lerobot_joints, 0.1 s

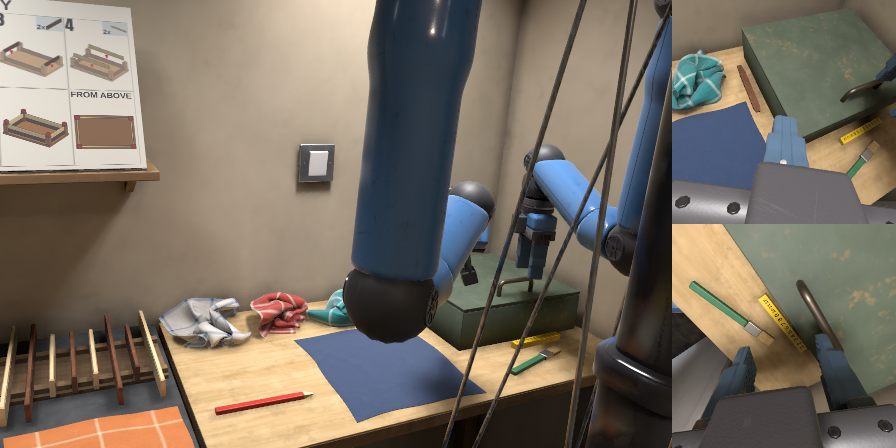R joints 17 -4 115 0 -111 -83, 389 -312 171, 0 0 -100, 91 -41 0, 58. L joints -54 -14 118 -20 -53 24, 385 -99 230, 67 -46 -58, -56 -83 0, 0. Torso joints 816. Base. Camera -424 577 549, 85 -45 -26, -45 -89 5
{"right_j1.pos": 17.2, "right_j2.pos": -3.6, "right_j3.pos": 114.6, "right_j4.pos": -0.2, "right_j5.pos": -111.1, "right_j6.pos": -83.0, "right_grip.pos": 62, "left_j1.pos": -53.9, "left_j2.pos": -14.2, "left_j3.pos": 118.3, "left_j4.pos": -19.9, "left_j5.pos": -53.2, "left_j6.pos": 24.1, "left_grip.pos": 0, "t1.pos": 815.6, "forward.pos": 0.0, "left.pos": 0.0, "turn_left.pos": 0.0}

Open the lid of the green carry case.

{"right_j1.pos": 17.5, "right_j2.pos": -1.0, "right_j3.pos": 111.5, "right_j4.pos": -0.1, "right_j5.pos": -110.3, "right_j6.pos": -91.7, "right_grip.pos": 57, "left_j1.pos": -53.9, "left_j2.pos": -14.6, "left_j3.pos": 118.1, "left_j4.pos": -19.9, "left_j5.pos": -51.8, "left_j6.pos": 24.0, "left_grip.pos": 0, "t1.pos": 815.7, "forward.pos": -0.1, "left.pos": 0.0, "turn_left.pos": 0.0}
